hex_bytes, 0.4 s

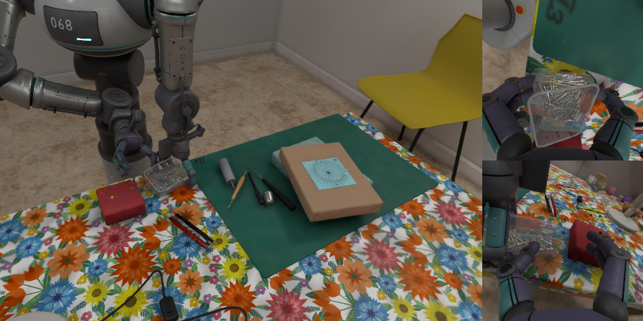R -160 435 479, 49 25 -84, -72 -43 -55, 50, tips 0 -30 96, 8 30 97, -8 30 97. L -96 469 499, -4 100 -4, 72 0 -69, 50, tips 0 32 86, 8 -29 86, -8 -30 87. Camera 471, 5 64 76, 100 -7 0

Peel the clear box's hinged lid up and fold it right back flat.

7F97FC7FE80A8037E964D8008008008008008008008008007F47FD7EA83D5716DA9228008137FD8007F18048007F0804
